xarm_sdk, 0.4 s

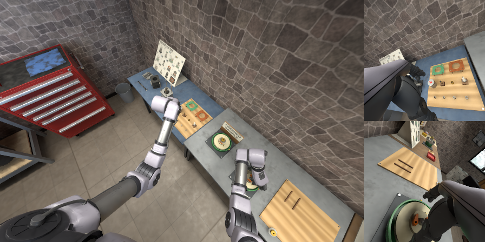R 431 -375 77, 1 -2 -100, -67 -74 1, 96, tips 15 -10 124, 25 101 126, 5 102 125, -11 40 66, -27 37 59. L 606 223 243, 0 0 -100, -100 0 0, 96, tips 15 12 123, 26 -105 124, 5 -106 125, -16 -106 122, -40 -102 103. Base. Camera 221 24 897, 45 17 -88, 36 -93 0
right.set_servo_cartesian([431.5, -374.6, 76.9, 179.3, -1.3, -42.2])
right.set_gripper_position(850)
right.move_thumb(15.4, -10.1, 123.7)
right.move_index(25.5, 101.2, 125.8)
right.move_middle(5.0, 101.6, 125.5)
right.move_ring(-11.3, 40.3, 66.0)
right.move_little(-27.0, 37.3, 59.4)
left.set_servo_cartesian([605.7, 223.1, 243.0, -180.0, 0.0, -90.0])
left.set_gripper_position(850)
left.move_thumb(15.0, 12.0, 123.1)
left.move_index(25.9, -105.4, 124.4)
left.move_middle(5.0, -106.2, 125.3)
left.move_ring(-16.1, -106.3, 121.7)
left.move_little(-39.7, -102.0, 103.2)
base.move(0.0, 0.0, 0.0)

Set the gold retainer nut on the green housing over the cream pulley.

right.set_servo_cartesian([356.0, -424.2, 84.4, 181.1, -7.3, -43.7])
right.set_gripper_position(600)
right.move_thumb(15.0, 7.3, 124.7)
right.move_index(24.4, 90.6, 125.5)
right.move_middle(5.0, 84.1, 125.4)
right.move_ring(-11.4, 40.4, 65.5)
right.move_little(-27.2, 37.3, 58.8)
left.set_servo_cartesian([605.2, 222.9, 242.7, -180.0, 0.0, -90.0])
base.move(-0.1, -0.1, 0.0)
